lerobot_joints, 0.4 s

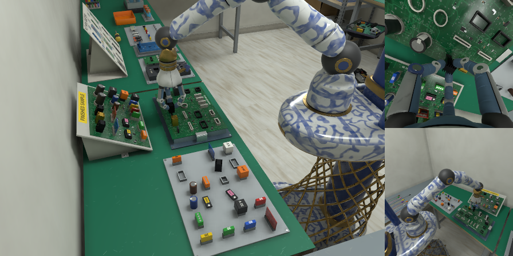R joints 21 46 11 79 -8 55 -108, 596 -136 87, 1 2 -100, -15 99 1, 20, tips 0 -16 146, 16 9 146, -17 10 146. Torso joints 535. Base. Camera 632 792 697, -10 -78 -62, -99 14 -2
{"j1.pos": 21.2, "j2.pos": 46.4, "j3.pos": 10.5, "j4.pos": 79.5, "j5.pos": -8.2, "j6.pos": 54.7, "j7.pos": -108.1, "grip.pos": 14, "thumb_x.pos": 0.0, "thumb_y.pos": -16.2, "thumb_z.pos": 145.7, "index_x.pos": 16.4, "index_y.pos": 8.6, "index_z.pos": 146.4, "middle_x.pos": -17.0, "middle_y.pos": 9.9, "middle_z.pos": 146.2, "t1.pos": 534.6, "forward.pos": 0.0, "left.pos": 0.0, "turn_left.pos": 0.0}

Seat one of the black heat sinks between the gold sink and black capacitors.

{"j1.pos": 21.4, "j2.pos": 46.7, "j3.pos": 10.6, "j4.pos": 79.4, "j5.pos": -8.1, "j6.pos": 54.7, "j7.pos": -108.4, "grip.pos": 4, "thumb_x.pos": 0.0, "thumb_y.pos": -13.2, "thumb_z.pos": 144.7, "index_x.pos": 6.4, "index_y.pos": 6.6, "index_z.pos": 142.4, "middle_x.pos": -7.9, "middle_y.pos": 6.6, "middle_z.pos": 142.5, "t1.pos": 534.6, "forward.pos": 0.1, "left.pos": 0.0, "turn_left.pos": 0.0}
